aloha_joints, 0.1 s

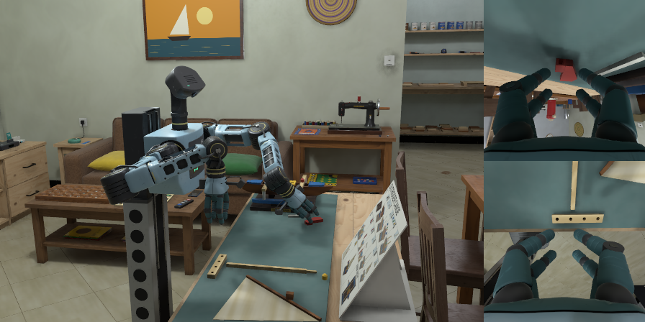R joints 110 104 -90 130 99 -108 118, 303 -403 162, 0 0 -100, 0 -100 0, 26, tips 19 -21 131, 19 21 131, -19 21 131, -19 -21 131. L joints 97 -8 -114 71 -112 89 -149, 554 -6 48, 52 42 -74, -63 78 1, 39, tips 19 28 131, 19 -28 131, -19 -28 131, -19 27 131. Torso joints 608. Base. Camera 701 -1834 687, -21 95 -23, 98 21 -2
[1.689, -0.140, -1.992, 1.243, -1.961, 1.555, -2.597, 0.35, 0.019, 0.028, 0.131, 0.019, -0.028, 0.131, -0.019, -0.028, 0.131, -0.019, 0.027, 0.131, 1.924, 1.819, -1.563, 2.272, 1.735, -1.890, 2.051, 0.23, 0.019, -0.021, 0.131, 0.019, 0.021, 0.131, -0.019, 0.021, 0.131, -0.019, -0.021, 0.131, 0.608, 0.000, 0.000, 0.000]

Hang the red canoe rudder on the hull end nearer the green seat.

[1.667, -0.141, -2.012, 1.224, -1.980, 1.529, -2.591, 0.35, 0.019, 0.028, 0.131, 0.019, -0.028, 0.131, -0.019, -0.028, 0.131, -0.019, 0.027, 0.131, 1.924, 1.820, -1.563, 2.272, 1.735, -1.890, 2.050, 0.24, 0.019, -0.021, 0.131, 0.019, 0.021, 0.131, -0.019, 0.021, 0.131, -0.019, -0.021, 0.131, 0.608, 0.000, 0.000, 0.000]
